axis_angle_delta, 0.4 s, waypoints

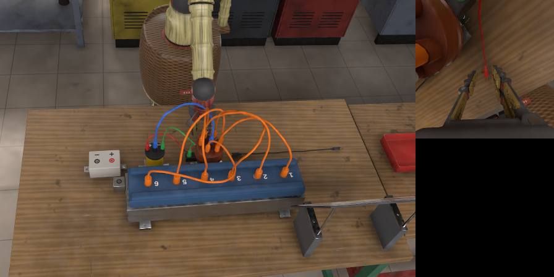R 503 1 868, -12 10 -99, -65 -76 0, 38. Base. Camera 1589 -351 2262, -59 21 -78, 20 97 11

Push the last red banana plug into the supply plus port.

position: -0.3 -0.1 -1.0; rotation: 0.03 -0.41 0.91 1.3; gripper: 2.1
base: 0.0 0.0 0.0
